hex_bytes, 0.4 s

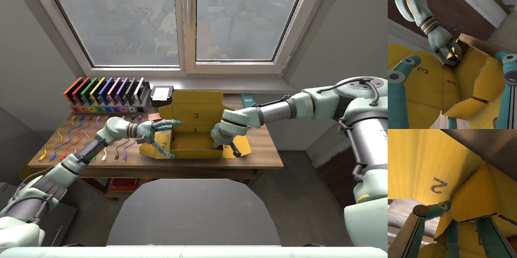R 108 516 381, -6 91 40, -100 -6 -1, 0, tips 0 -9 146, 5 4 146, -4 4 144. L -74 453 360, 99 14 -1, -8 49 -87, 142, tips 0 86 143, 60 -35 148, -72 -42 144. Base. Head 0 49. Camera 536, 0 76 65, 100 0 0

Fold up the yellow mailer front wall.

8038027FC800800800D1B8008008008008008008008008007EC80F80280080080056180076183774086D82B8B288183A800800800800800
